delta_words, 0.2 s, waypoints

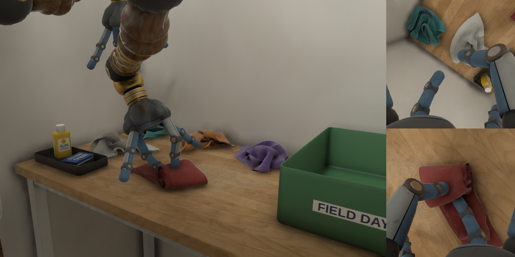R -63 291 778, 44 85 -29, -71 53 47, 18, tips 0 -18 179, 146 0 157, 0 19 179, -146 0 157. L -202 40 1080, 11 98 18, 69 6 -72, 41, tips 0 30 179, 146 0 158, 0 -30 179, -144 0 160. Base. Camera 339, 0 25 97, 100 0 0

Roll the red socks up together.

R left 4 up 5 away 3 tipaway 1 tipleft 1 open 6t500495500i499500500m500504500r500500500 L right 0 close 1t500500500i500500500m500500500r497500497 B500500500
